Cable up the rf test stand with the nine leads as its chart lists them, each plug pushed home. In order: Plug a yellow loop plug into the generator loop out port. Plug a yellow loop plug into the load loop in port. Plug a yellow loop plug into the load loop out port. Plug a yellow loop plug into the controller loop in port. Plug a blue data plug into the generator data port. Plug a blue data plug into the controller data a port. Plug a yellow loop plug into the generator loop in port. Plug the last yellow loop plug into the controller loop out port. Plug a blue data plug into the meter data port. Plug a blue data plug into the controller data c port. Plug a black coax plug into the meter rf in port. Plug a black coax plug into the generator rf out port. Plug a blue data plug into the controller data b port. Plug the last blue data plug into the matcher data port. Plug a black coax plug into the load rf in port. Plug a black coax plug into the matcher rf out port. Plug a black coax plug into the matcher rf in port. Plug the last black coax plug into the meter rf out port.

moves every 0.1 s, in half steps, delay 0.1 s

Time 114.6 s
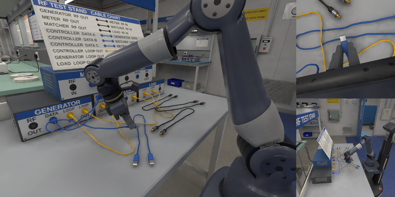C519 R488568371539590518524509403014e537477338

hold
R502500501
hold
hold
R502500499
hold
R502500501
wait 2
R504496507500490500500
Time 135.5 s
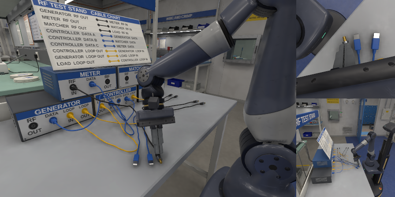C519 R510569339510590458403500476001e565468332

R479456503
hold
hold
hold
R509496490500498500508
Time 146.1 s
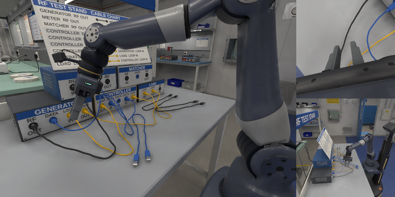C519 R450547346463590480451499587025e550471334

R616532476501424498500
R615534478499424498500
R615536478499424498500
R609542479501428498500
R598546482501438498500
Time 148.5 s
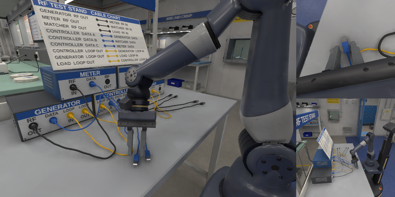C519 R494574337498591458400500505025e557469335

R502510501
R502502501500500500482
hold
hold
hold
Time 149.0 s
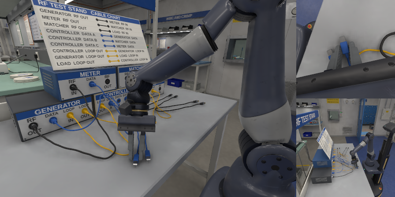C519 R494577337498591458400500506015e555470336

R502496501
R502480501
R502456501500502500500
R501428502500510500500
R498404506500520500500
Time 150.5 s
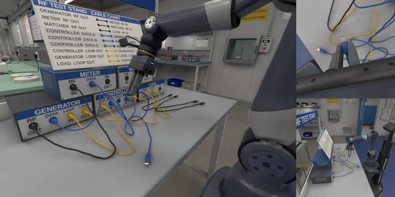C519 R487535373462591482458501591014e572467330

R478502631502566501500
R478506631502568499500
R481526621502572499500
R484550601502574501500
R489584574502574501500
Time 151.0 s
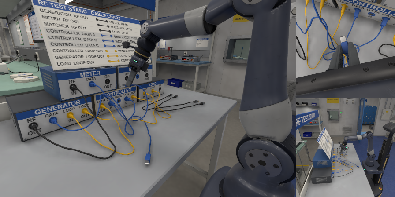C519 R480539410460591511528501596014e560470345

R492608546502566499500
R487606534502548499500
R478584529502528499500
R475554526502512501500
R476530523
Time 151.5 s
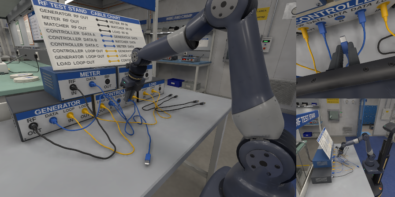C519 R475563422469591528567500574014e549476354

R486512513
R497504503500500500500
hold
hold
hold
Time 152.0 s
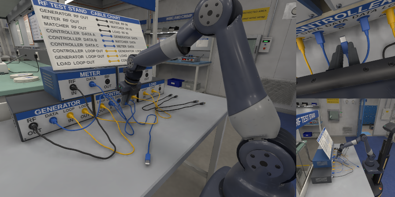C519 R472565424469591528568500574014e547477356

hold
R502498499
hold
R502498499
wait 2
R494498507
R486498515
R483498518499502502500
R483496516
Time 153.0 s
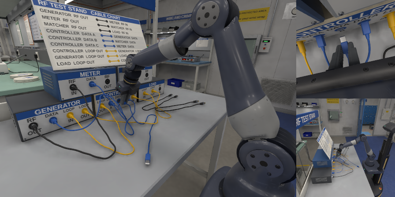C519 R470565426469591528568500574014e545478357

R486498515
R486498513
R486498513
R483498518
R480498520
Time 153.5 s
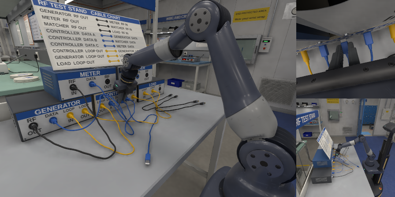C519 R466565430469591527568501573014e542482360

R480498522
R483498518
R485498517
R492498508
R499498502
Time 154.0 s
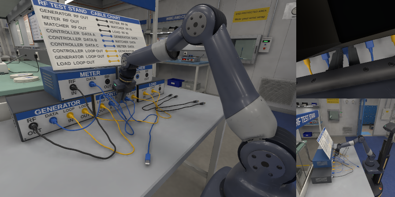C519 R465565431470592526568501573014e540483362

R502498501
hold
hold
R502498501501500502510
hold
hold
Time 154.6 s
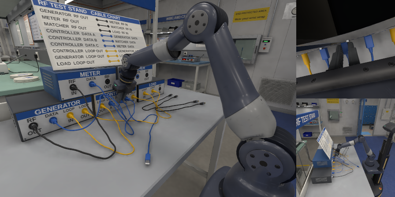C519 R465565431468591528568501573022e542482361

R501498498500500500500
R502494499
R508482494
R519464484500498500500
R533442467500492500500
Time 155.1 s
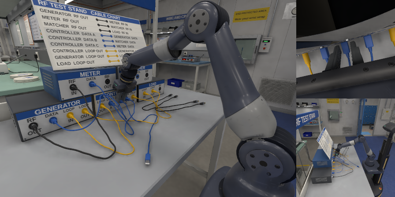C519 R466564430468591528568501573024e542481360

R545424456500482500500
R535406453500460500500
R522402456500438500500
R519430443498428499500
R525466422498424499500
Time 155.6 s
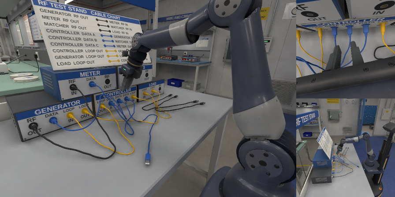C519 R474543420462590519545500589024e554473350

R529502404500424500500
R535524389500424500500
R538532386498426499500
R540534384498424499500
R540534384498424499500
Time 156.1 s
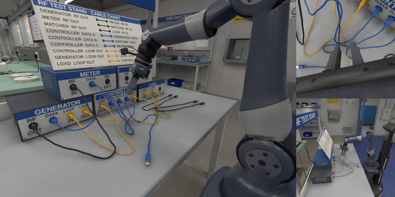C519 R484544391460591487470500595024e564468339

R541534381498424499500
R540534384500426500500
R540534386500426500500
R540534386498426499500
R542536387498426499500
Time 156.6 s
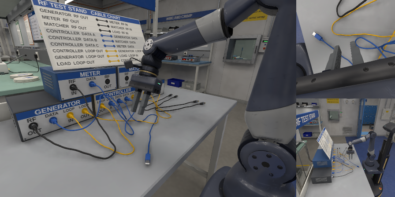C519 R494553363475591467419499559024e568467333

R539540397498430499500
R533546412498440499500
R520550447498464499500
R509544482
R502528499500498500500
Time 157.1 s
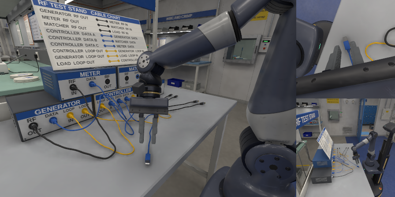C519 R503564338497591458400500506024e568467330

hold
hold
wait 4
R499500502
hold
hold
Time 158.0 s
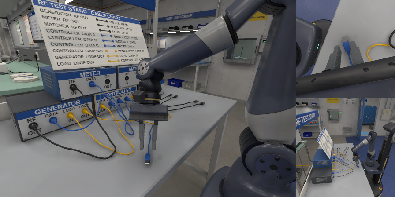C519 R503568338498591458400500506024e566467331

hold
R502510501
R502522501498502499500
R502530501
R502530501
R502526501
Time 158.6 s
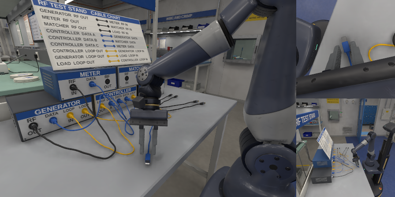C519 R503573338498590457400500506024e563468333

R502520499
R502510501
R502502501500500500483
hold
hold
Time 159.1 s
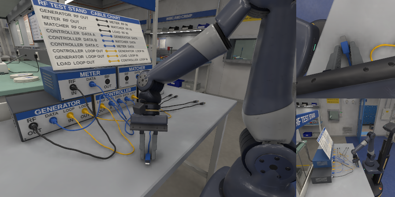C519 R503577338498590457400500506018e561468334

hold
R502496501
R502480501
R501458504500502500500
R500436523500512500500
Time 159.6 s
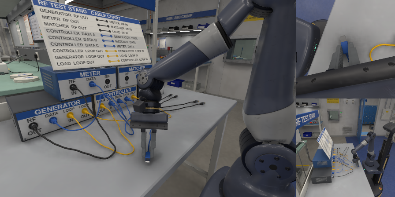C519 R503574338498590457400500507014e562468334

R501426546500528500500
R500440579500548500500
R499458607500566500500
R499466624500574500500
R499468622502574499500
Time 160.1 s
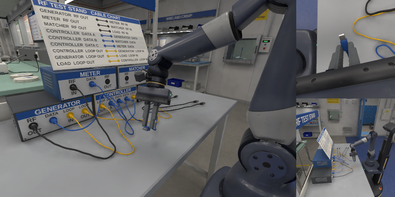C519 R503558358480590462411500546014e571467331

R499468624502574499500
R499468624502574499500
R501468624500576500500
R501468622500574500500
R500466626502576499500
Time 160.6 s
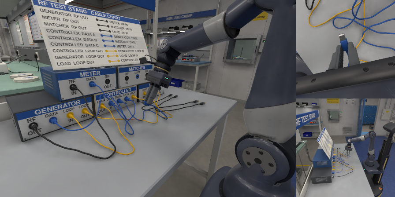C519 R502549391461590483462501592014e570467336

R500468626502576499500
R501468624502574499500
R503468625502576499500
R503468623502576501500
R501468622502572501500
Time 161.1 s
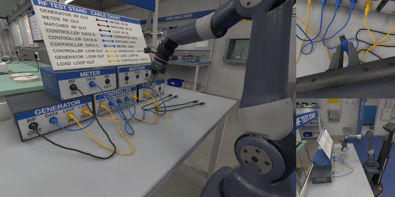C519 R502540425460591512531501595014e567469345

R494478612502562499500
R484488595502548499500
R474498568502526501500
R471504538500508500500
R481504518
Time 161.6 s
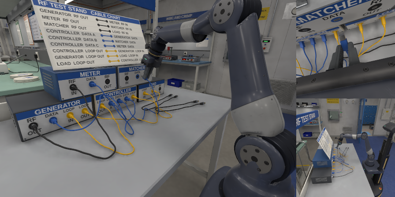C519 R498536449469591528568501574014e559475359

R493502504
hold
hold
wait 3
R503498497
hold
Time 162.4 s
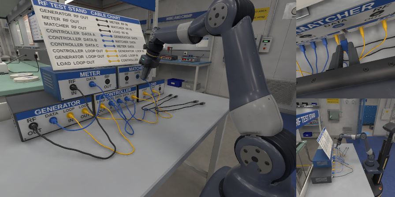C519 R496537451469591528568500574014e557477362

hold
hold
hold
hold
R514498487
R528502470
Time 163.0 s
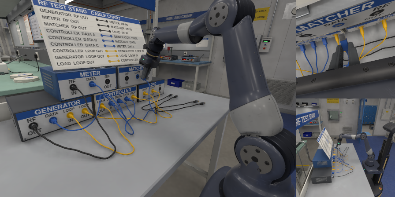C519 R497537449469591528568500574014e558476361

R533520451495500497500
R529544437488498491500
R514570431483498485500
R499584432480498482500
R491592432476496481500
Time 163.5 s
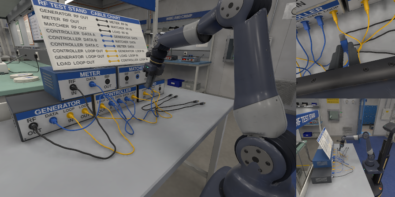C519 R503548435476595519567502574014e561473355

R491590438477496484500
R494588451483498487500
R498578468490498491500
R500560485
R501538496498500499500
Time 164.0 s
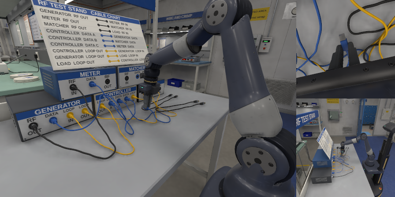C519 R501573423488599504566505575014e553477360

R502518501
R502504499500500500510
hold
hold
hold
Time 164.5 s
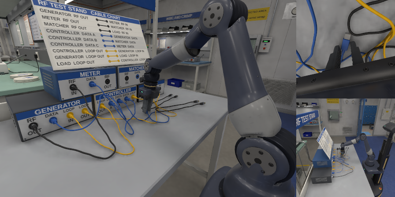C519 R501575423488599504566505575024e552478361

R502496501
R502486501
R502474501501500502500
R500464500509502506500
R498462499517504513500
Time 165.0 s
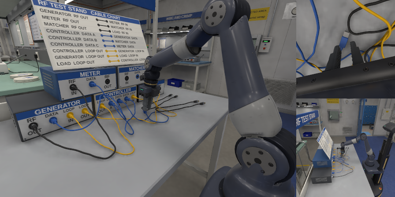C519 R501572423487599505566505575024e553477360

R498476499525504521500
R499492502529502524500
R499498502526502519500
R500498500519502513500
hold
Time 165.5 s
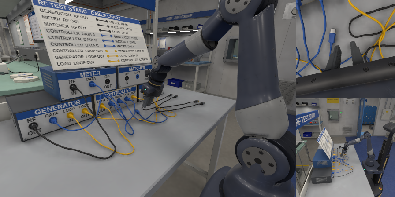C519 R500567423471592527567500574024e561471350

R500498500503500503500
hold
hold
R497498481498508499497
R492498459498516499500
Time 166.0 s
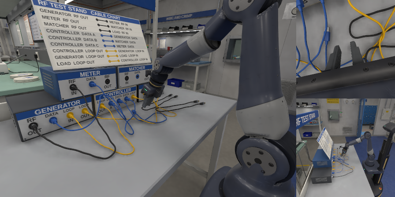C519 R500567423469590529568500573024e562471348

R488496437500526500496
R485494424500534500494
R482502425500534500500
R482514444500528500500
R484530475498516499500
